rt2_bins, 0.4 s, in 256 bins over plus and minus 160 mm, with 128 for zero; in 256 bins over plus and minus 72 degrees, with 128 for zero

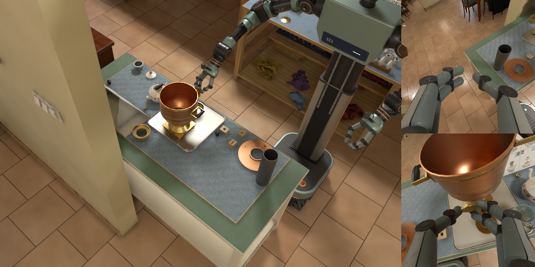R 514 -527 239, 71 -2 -71, -21 -96 -18, 19, tips 0 -19 144, 12 23 147, -12 13 144. L 511 263 471, 72 -26 -65, -52 -82 -24, 15, tips 0 17 146, 12 -16 147, -12 -15 147. Base. Camera 1608 329 1664, -48 -37 -80, -64 76 4

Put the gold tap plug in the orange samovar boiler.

0 130 110 127 128 128 127 246 128 128 128 128 128 128 128 128 128 128 128 128 128 128 128 224 128 128 128 128 128 128 128 128 128 128 128 128
